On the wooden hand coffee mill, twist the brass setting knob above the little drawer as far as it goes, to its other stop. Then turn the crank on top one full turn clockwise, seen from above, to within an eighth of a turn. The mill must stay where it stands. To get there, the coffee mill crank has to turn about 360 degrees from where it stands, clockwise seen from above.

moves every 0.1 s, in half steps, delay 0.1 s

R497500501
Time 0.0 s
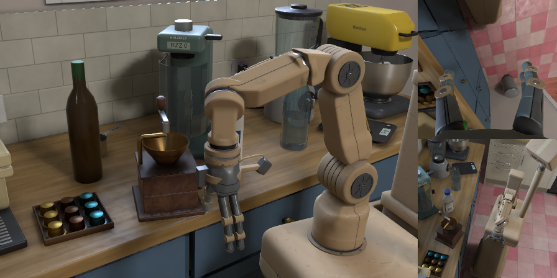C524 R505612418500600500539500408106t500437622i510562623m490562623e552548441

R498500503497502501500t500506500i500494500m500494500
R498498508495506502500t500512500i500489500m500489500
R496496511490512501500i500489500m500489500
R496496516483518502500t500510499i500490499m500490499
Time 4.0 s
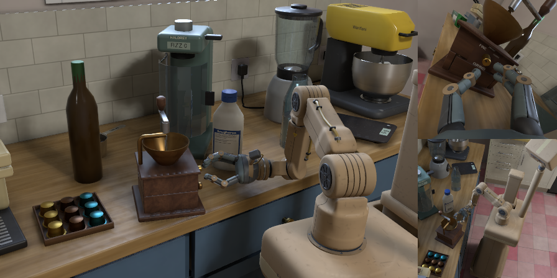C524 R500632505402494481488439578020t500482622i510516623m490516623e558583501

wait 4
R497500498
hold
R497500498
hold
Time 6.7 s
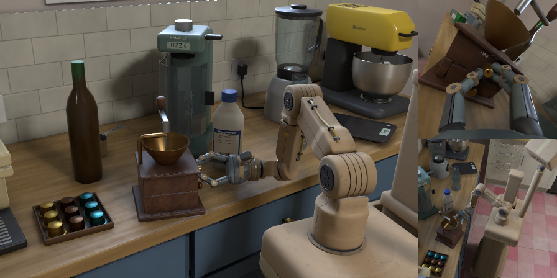C524 R494630502402494481489435575011t500487623i510513624m490511623e553582499

Ri500500499m500494499
R497500498498500499500t500509497i500492498m500495498
R498500499492500498500t500522489i500482493m500487493
R498500499484498496500t500527485i500478490m500484490
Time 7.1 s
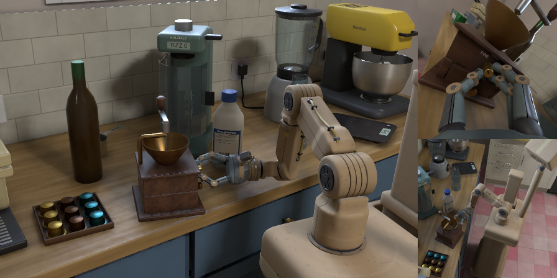C524 R494631502402494481489436576007t500488622i510514623m490504623e553582499

R498500499468498491500t500520489i500482492m500490494
R498500499453498490500t500521488i500479490m500493496
R498498499445498487500t500524485i500476488m500492495
R498498499443498486500t500527482i500474486m500490493
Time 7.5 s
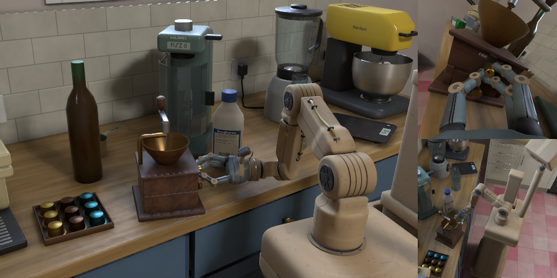C524 R494631501402495481485455588000t500491621i510514624m490496618e553582499

R498500499445500487500t500529480i500472485m500488492
R498500499445500487500t500530478i500471484m500487491
R498498499445500487500
R497498501444500489500i500470483
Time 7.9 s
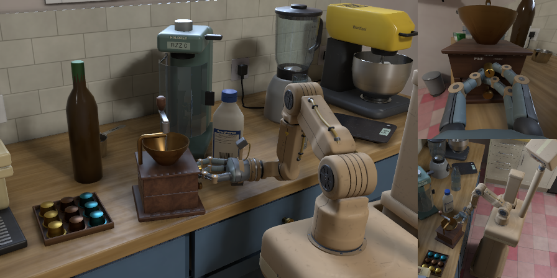C524 R494631500402496482482496598000t500492621i510514623m490495617e553581499

R499498502444502489500
R499498502444502489500
R499498502444502489500
R499498502444502489500
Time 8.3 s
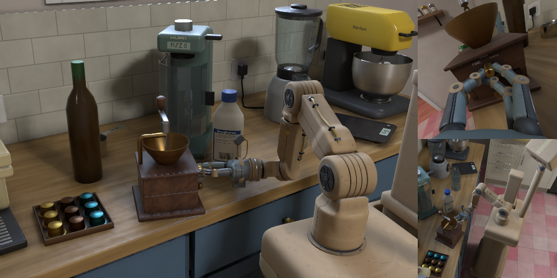C524 R494630500401497484484538591000t500492621i510514623m490494617e553580498

R499498502443504491500
R498498503443504491500
R498500503443504491500
R498500503445504492500
